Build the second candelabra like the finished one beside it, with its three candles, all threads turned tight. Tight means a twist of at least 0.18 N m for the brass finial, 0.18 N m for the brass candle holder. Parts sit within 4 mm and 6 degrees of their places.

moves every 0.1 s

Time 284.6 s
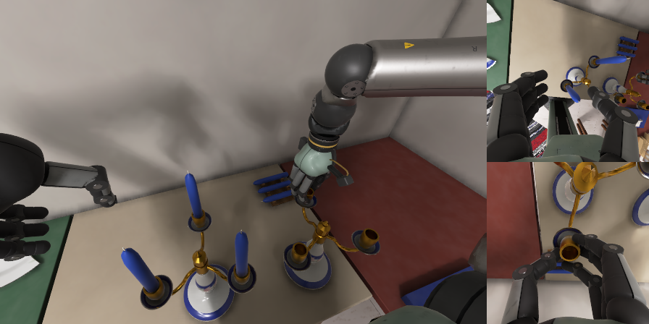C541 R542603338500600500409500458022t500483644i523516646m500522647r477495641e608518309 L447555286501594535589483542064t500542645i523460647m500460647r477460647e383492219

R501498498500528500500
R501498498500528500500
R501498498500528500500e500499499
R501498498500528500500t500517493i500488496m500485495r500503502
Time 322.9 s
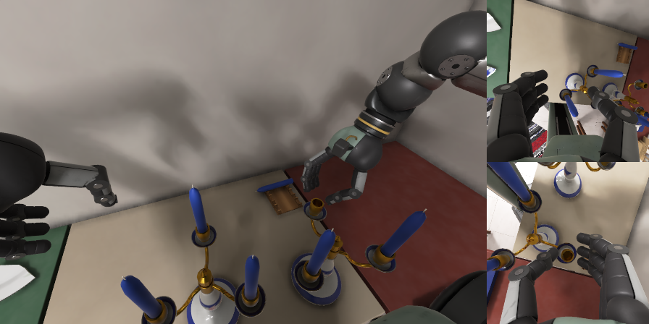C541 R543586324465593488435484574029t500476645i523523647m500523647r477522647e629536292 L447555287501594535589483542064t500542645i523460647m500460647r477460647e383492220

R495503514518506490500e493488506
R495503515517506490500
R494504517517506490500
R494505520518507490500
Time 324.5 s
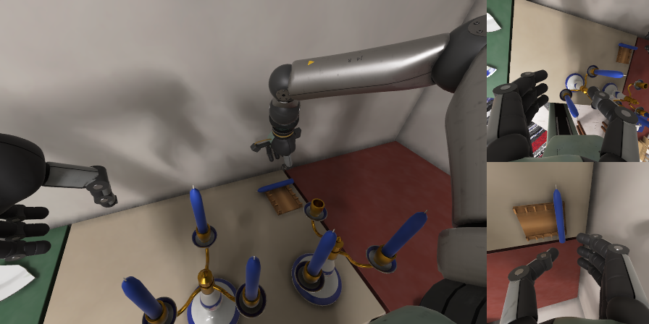C541 R532618383512596527463479590029t500476645i523523647m500523647r477522647e582520326 L447555286501594535589483542064t500542645i523460647m500460647r477460647e384492219

R501541507e492530515
R502532502500501500500e497526510
R501522500e501520506
R500515499e501515504
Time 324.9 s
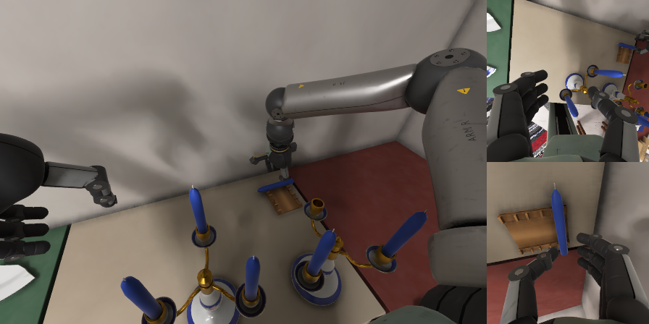C541 R532631385512596526464479591029t500476645i523523647m500523647r477522647e580531331 L447555286501594535589483542064t500542645i523460647m500460647r477460647e384492219

R500508499
R500505499
hold
hold
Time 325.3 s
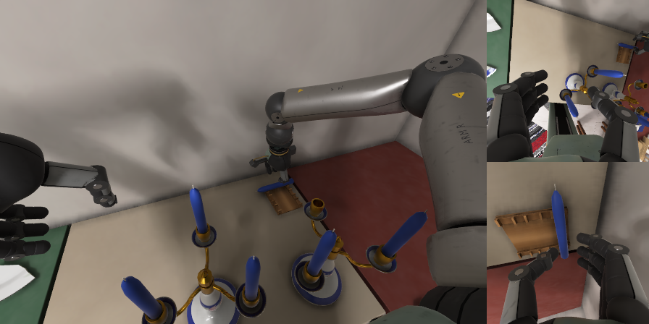C541 R531633385512596527464479591029t500476645i523523647m500523647r477522647e580534331 L447555286501594535589483542064t500542645i523460647m500460647r477460647e384492219

hold
R499509498500501500500
R498519497e497516505
R498523497e499522505
R499521498
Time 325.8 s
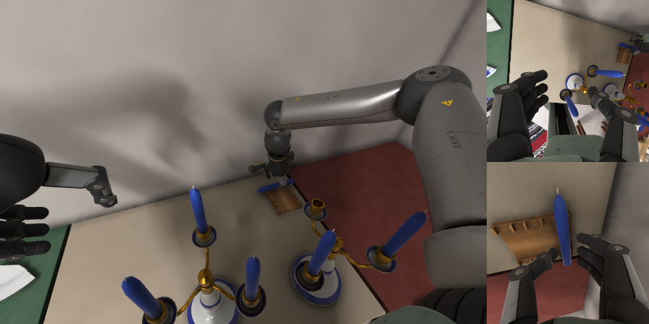C541 R531640384512596526465479591029t500476645i523523647m500523647r477522647e579539333 L447555287501594535589483542064t500542645i523460647m500460647r477460647e384492219

R500517498
R500510499
R500507499
R500505499
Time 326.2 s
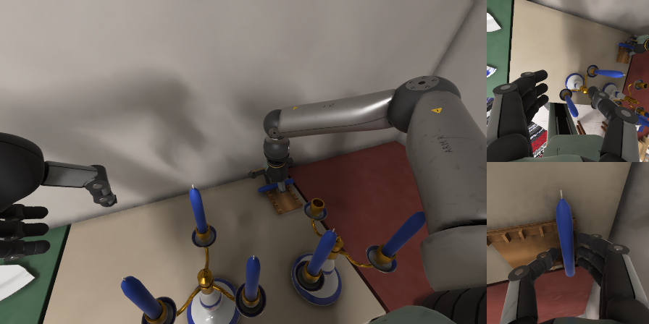C541 R531646384512596526465480591029t500476645i523523647m500523647r477522647e578543334 L447555286501594535589483542064t500542645i523460647m500460647r477460647e384492219

hold
hold
Rt500501500i500498500m500498500r500498500
Rt500505500i500495500m500495500r500495500
Rt500508500i500491500m500492500r500495500
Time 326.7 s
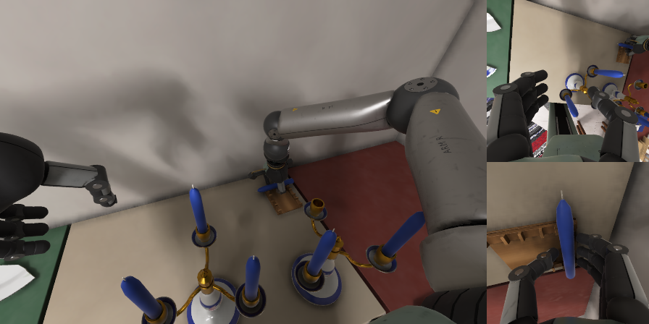C541 R531646384512596526465479591027t500477645i523521647m500521647r477521647e578543334 L447555286501594535589483542064t500542645i523460647m500460647r477460647e384492219

Ri500495500m500495500r500495500
Ri500495500m500495500r500495500
Rt500499500i500499500m500499500r500495500
Rt500506498i500496499m500496499r500497499
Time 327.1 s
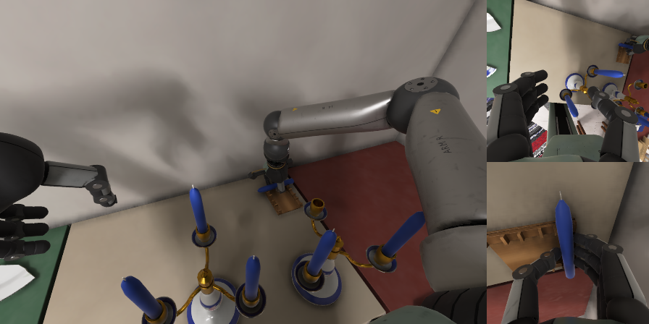C541 R531646384512596526465479591019t500481645i523516647m500517647r477516647e579543334 L447555286501594535589483542064t500542645i523460647m500460647r477460647e384492219

Rt500519492i500490496m500490496r500492496
Rt500529485i500485494m500485494r500487494
Rt500529484i500484493m500484493r500486494
Rt500528486
Rt500526486
hold
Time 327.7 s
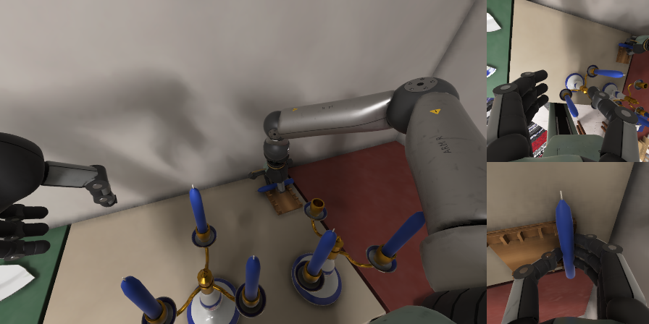C541 R531646384512596526465479591015t500484644i523515646m500516646r477515646e578543334 L447555286501594535589483542064t500542645i523460647m500460647r477460647e384492219

hold
R500489499
R500479499500500501500
R500472499499500504500
R502469498497500506500
